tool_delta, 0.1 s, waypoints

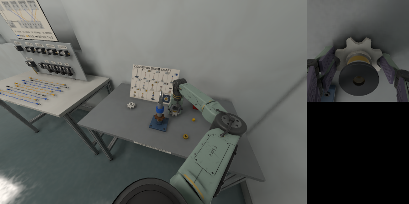R 167 579 570, 0 100 0, 99 0 -11, 71. Base. Camera 603, 0 65 76, 100 0 0

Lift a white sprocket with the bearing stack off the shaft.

R500500500500501499518 B500500500
